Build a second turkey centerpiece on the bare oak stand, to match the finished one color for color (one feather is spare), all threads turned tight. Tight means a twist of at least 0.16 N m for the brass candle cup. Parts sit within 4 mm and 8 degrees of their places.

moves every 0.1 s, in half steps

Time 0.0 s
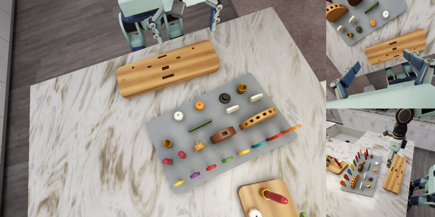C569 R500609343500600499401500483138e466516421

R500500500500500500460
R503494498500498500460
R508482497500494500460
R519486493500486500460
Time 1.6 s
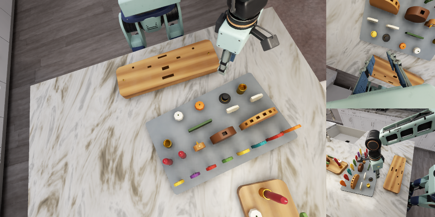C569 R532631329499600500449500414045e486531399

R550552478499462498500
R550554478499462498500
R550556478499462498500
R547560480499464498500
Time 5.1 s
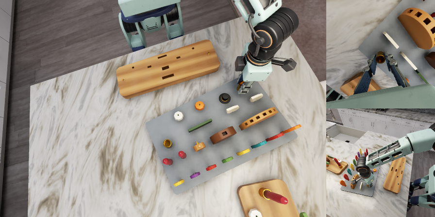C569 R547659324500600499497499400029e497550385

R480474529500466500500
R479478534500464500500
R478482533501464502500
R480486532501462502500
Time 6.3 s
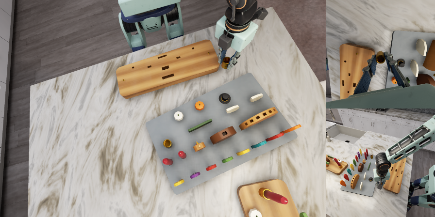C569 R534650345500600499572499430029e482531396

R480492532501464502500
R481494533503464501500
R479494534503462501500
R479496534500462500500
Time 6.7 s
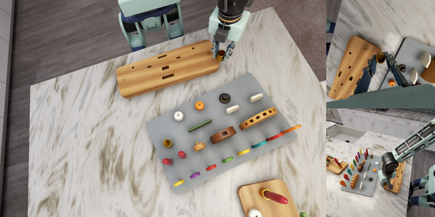C569 R530649352500600499588500453029e477527399

R478496533500462500500
R478498533501464502500
R480502532503464501500
R480504532500464500500
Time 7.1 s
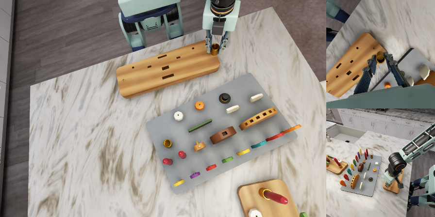C569 R525649359500600499598500479029e473524402

R481510530500466500500
R484512527500472500500
R489518516502480499500
R495518510502482499500
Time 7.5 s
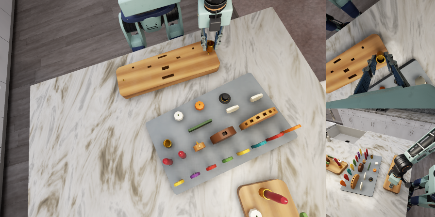C569 R522652364501600499600499500029e470522404

R499514506501454502500
R498504501500424500500e495504492
R500498500500408500500
R500498500499414498500
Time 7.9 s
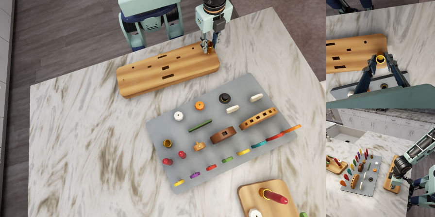C569 R521653365500600500588500547029e469523402

R500500500500444500500
R500500500500480500500
R500498500
hold
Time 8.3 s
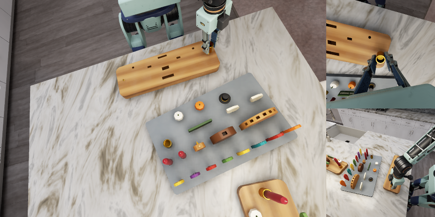C569 R521653365500600499574500568029e468523400

hold
R500504500
R500508500
R497512499
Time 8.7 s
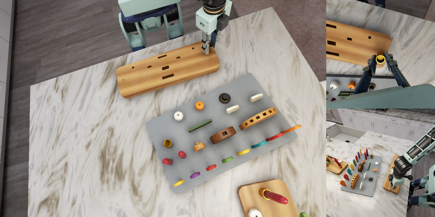C569 R521654365500600499574500567029e468524400

R497510499
R500510500
R500510500
R500510500
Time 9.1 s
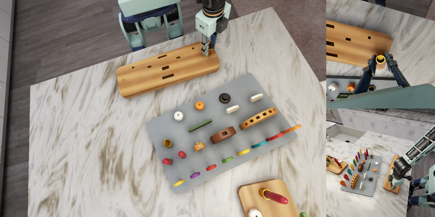C569 R521657364500600499574500567029e469525398

R500510500
R500510500
R500510500
hold
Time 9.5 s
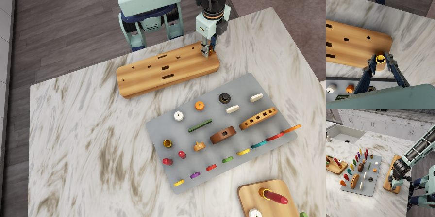C569 R521659365500600499574500567029e470526397

hold
R497502499500524500500
R497502499500552500500
R497502499500578500500
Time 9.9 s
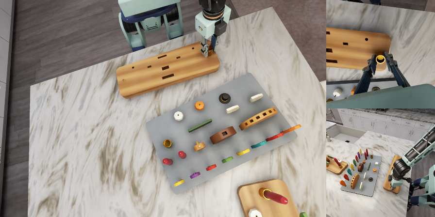C569 R521659365500600499585500553029e471525398

R497502499500596500500
R498502501500604500500
R500502500500608500500
R500502500500606500500
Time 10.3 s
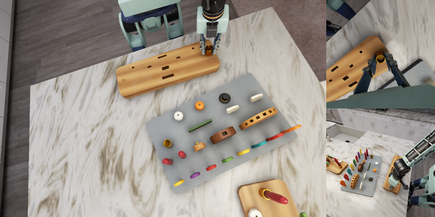C569 R521659365501600499598499480029e474524402

R500502500500604500500
R500502500500608500500
R500502500500608500500
R500502500500608500500e526500519
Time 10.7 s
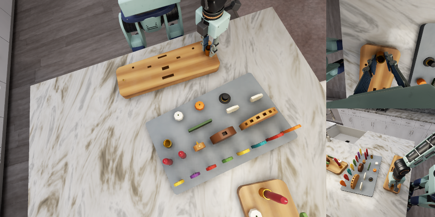C569 R521659365500600499556499417029e478524406

R502502499500608500500
R502502499500606500500
R501502497500604500500
R501502497500606500500
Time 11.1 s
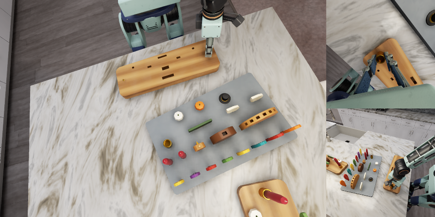C569 R521659365500600499479499402029e483524410

R501502497500606500500
R501502497500606500500
R501502497500606500500e524506520
R500502496500604500500
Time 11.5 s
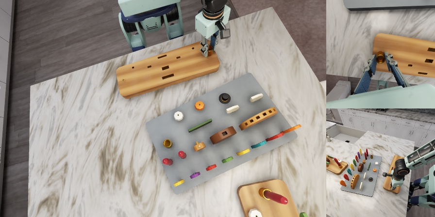C569 R521659365500600499416500446029e487524414

R500502496500608500500
R500502496500608500500
R500502496500608500500
R500502496500604500500
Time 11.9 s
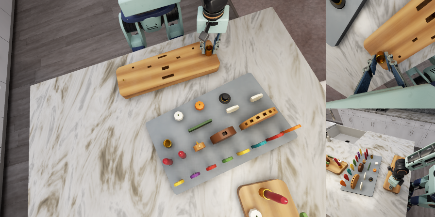C569 R521659365500600500403500523029e492525418

R500502496498606501500e529510524
R499502494498606501500
R497502495498606501500
R497502495498606501500
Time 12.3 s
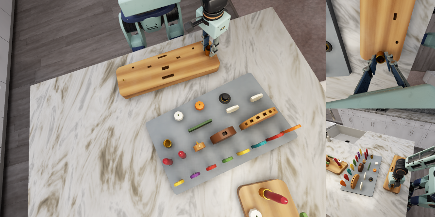C569 R521659365501600500449500586029e497527423

R497502495498606501500
R498502497498608501500e536518527
R498502497498606501500
R498502497500606500500
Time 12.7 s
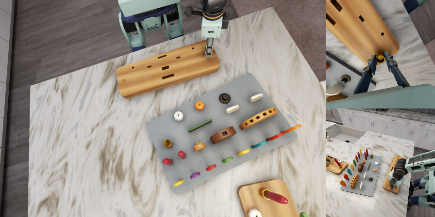C569 R521659365501600500525500597029e504530428

R498502497500606500500
R498502497501608502500
R498502497501604502500e541532529
R498502497500584500500
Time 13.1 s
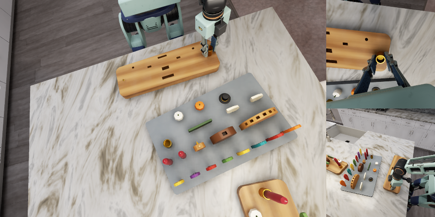C569 R521659365501600500586499550029e511535434

R499502498498564501500
R499502498498536501500
hold
hold
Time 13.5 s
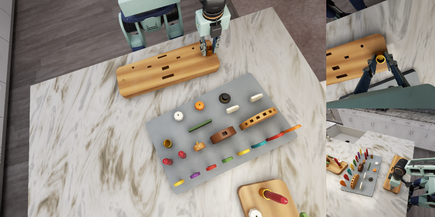C569 R521659365501600499598499522029e514538436

R500500500500500500500
hold
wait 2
R500500500500500500514
hold
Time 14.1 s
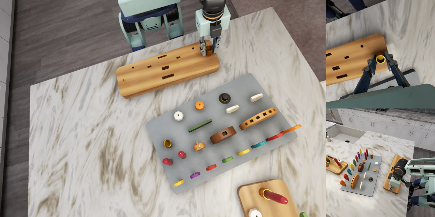C569 R521659365501600499598499521034e514538436

hold
R500500500
R500500500500498500500
R500502500500478500500
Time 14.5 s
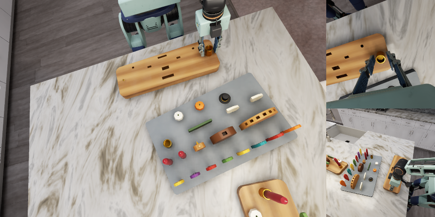C569 R521659365501600499597499524043e514538436

R499502498500454500500
R499502498500426500500
R500500500500406500500
R500500500498394501500
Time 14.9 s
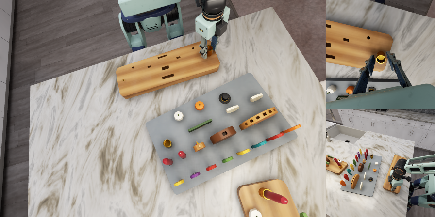C569 R521660365501600500567500574043e509534432

R500500500500392500500
R500500500500392500500
R500500500500390500500
R498500501500390500500
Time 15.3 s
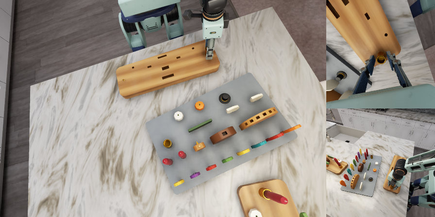C569 R521660365500600499492501600043e502530426

R500500500500392500500
R500500500500392500500e477490481
R500498500500394500500
R501500502500394500500
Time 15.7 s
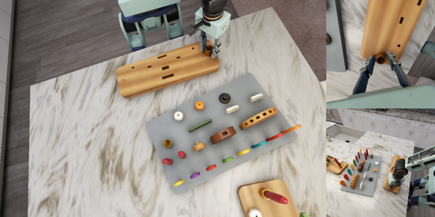C569 R521660365500600499422501563043e496527421

R500500500500394500500
R500500500500392500500
R500500500500390500500
R500500500500392500500
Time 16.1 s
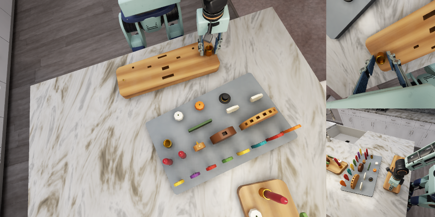C569 R521660365501600499401500486043e490525416

R500500500500392500500
R500500500500394500500
R500500500501394502500
R500500500501392502500e485498483
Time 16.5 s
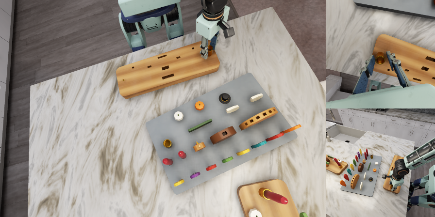C569 R521660364500600499441499419043e486524412

R500500500500392500500
R500500500500392500500
R498500501500390500500
R500500500502392499500
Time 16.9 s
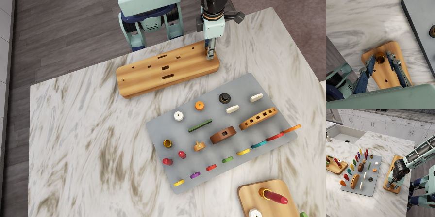C569 R521660365500600499518499402043e482524408

R500500500502394499500
R500500500500392500500
R500500500500392500500e485500488
R500500500500390500500
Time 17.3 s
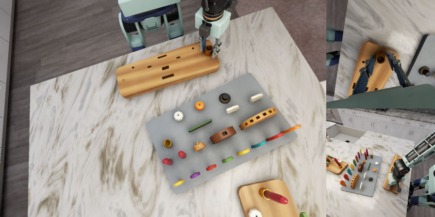C569 R521660365500600500584500445043e477524404

R500500500500392500500
R500500500500390500500
R500500500499390498500
R500500500499394498500
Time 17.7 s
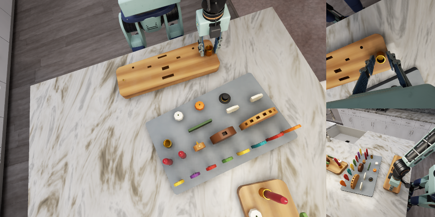C569 R521660364500600499597500525043e473525400

R500500500500396500500
R500500500500410500500
R500500500500428500500
R500500500500458500500e482506483
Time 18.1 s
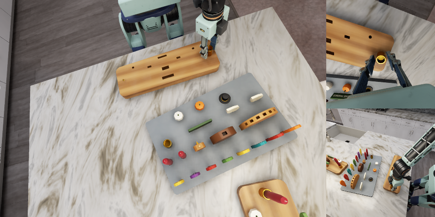C569 R521660365500600499565501576043e468526396

R500500500500484500500
R500500500
hold
R500500500500502500481
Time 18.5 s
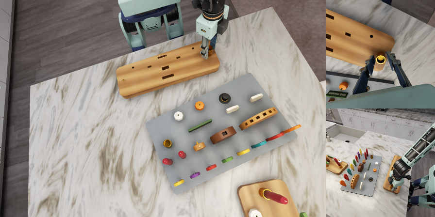C569 R521660365500600499563501578043e467527394

hold
hold
hold
R499500498
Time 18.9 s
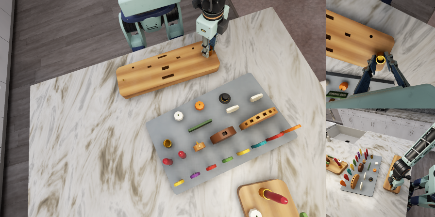C569 R521660365500600499563500577029e467527394

hold
R499500498500500500492
hold
hold
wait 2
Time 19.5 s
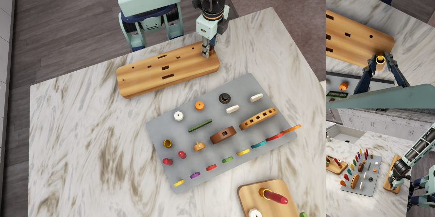C569 R521660365500600499563500577029e467527394

R499500498500524500500
R499500498500552500500
R499500498500578500500
R499500498500600500500
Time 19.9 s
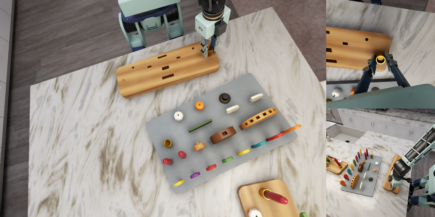C569 R521660365500600499585500552029e469526396

R499500498500608500500
R499500498500610500500
R499500498500608500500
R499500498500608500500
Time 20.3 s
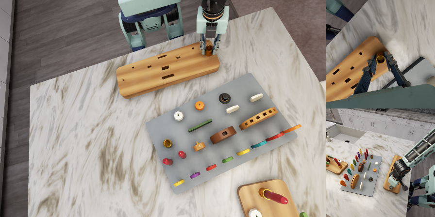C569 R521660365500600499597500474029e474525401

R499500498500610500500
R499500498500608500500
R499500498500608500500
R499500498500608500500e525498522
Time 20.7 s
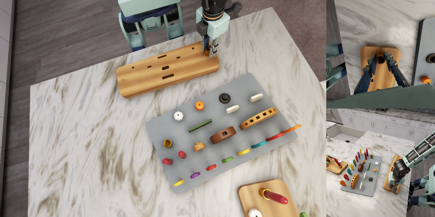C569 R521660365500600499547499412029e478524404

R499500498500606500500
R499500498500608500500
R499502498500606500500
R499502498500608500500
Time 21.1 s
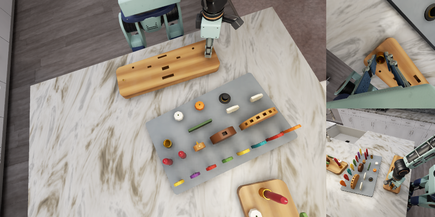C569 R521660365500600499470500405029e483524409

R499502498500610500500
R499502498500608500500
R499502498500606500500
R499502498500606500500
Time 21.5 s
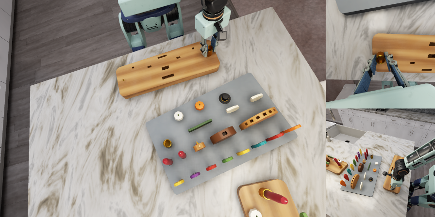C569 R521660365500600499410500456029e487524413

R499502498500606500500
R499502498500608500500e526506524
R498502497500610500500
R498502497500606500500
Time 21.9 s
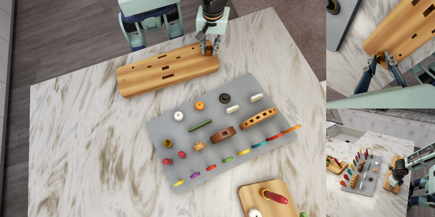C569 R521660365500600500406501534029e492526417

R498502497500608500500
R498502497500610500500
R498502497500610500500
R498502497498608501500
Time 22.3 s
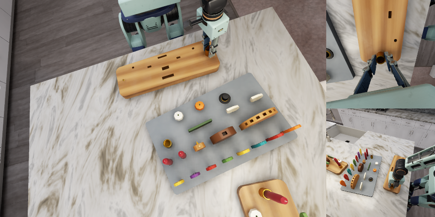C569 R521660365501600500460501592029e497527421

R498502497498608501500
R498502497500608500500e537518529
R498502497501606502500
R498502497501606502500
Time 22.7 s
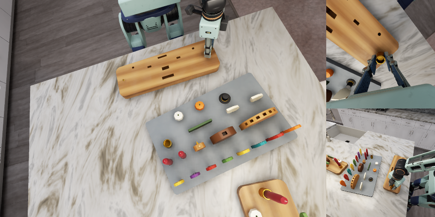C569 R521660365501600500539500592029e503530427

R498502497501608502500
R498502497500606500500
R500502496500588500500
R500502496500564500500e530524522
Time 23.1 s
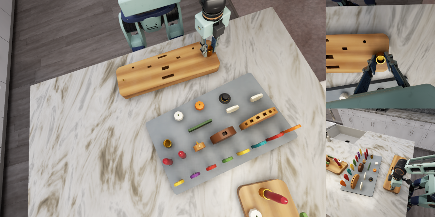C569 R521660365501600500591499542029e510535432

R500500496500536500500
R501500497498514501500
hold
hold
